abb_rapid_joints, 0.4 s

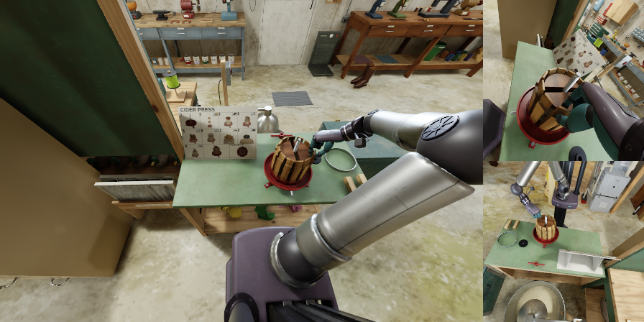R joints 62 32 28 94 26 71 -102, 437 -174 232, -12 14 -98, 54 84 5, 0, tips 15 36 124, 16 56 126, 7 45 63, -10 43 56, -22 41 51. Torso joints 697. Base. Camera 15 149 773, 59 -2 -81, -3 -100 0
MoveAbsJ [62.0,31.9,28.5,93.7,26.3,71.5,-101.5], vmax, fine, tool0;
g_MoveTo 0.0;
Set_thumb [15.1,36.1,124.1];
Set_index [16.0,55.9,125.7];
Set_middle [6.6,44.8,63.1];
Set_ring [-10.3,42.9,55.6];
Set_little [-21.9,41.5,50.9];
Set_torso [696.5];
Set_base [0.0,0.0,0.0];

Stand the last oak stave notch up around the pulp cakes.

MoveAbsJ [61.4,30.8,28.6,94.6,26.1,70.4,-101.0], vmax, fine, tool0;
g_MoveTo 6.7;
Set_thumb [15.0,32.0,124.1];
Set_index [14.9,61.6,125.7];
Set_middle [6.6,44.8,63.0];
Set_ring [-10.4,43.2,55.3];
Set_little [-21.3,41.1,51.6];
Set_base [0.0,0.1,0.0];
